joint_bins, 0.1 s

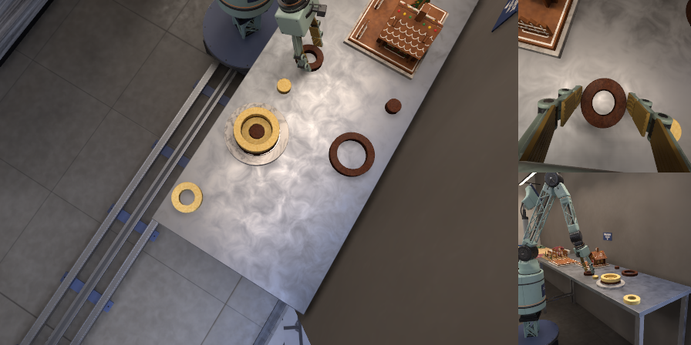R joints 17 22 144 92 17 40, 562 -55 43, 31 21 -93, 56 -83 0, 91. Torso joints 29. Base. Camera 974 -522 1110, -14 9 -99, 52 86 1

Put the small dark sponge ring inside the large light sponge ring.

129 126 126 114 128 142 127 128 128 128 128
